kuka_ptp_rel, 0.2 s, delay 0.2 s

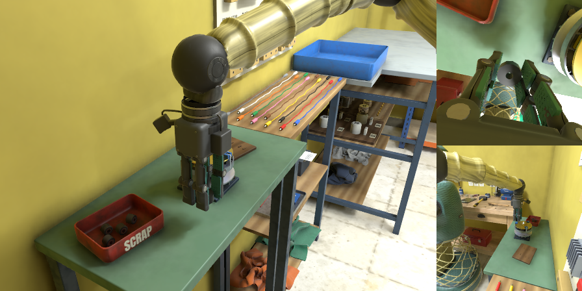R joints 127 32 60 105 -62 -75 -106, 703 -71 921, 1 0 -100, -21 -98 -1, 32. Torso joints 447. Camera 473 424 1294, 33 -83 -46, -93 -37 -1

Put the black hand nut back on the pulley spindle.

PTP_REL {A1 -0.12, A2 3.73, A3 1.14, A4 -2.22, A5 -0.94, A6 -3.44, A7 -17.33}
GRIP(0.0)
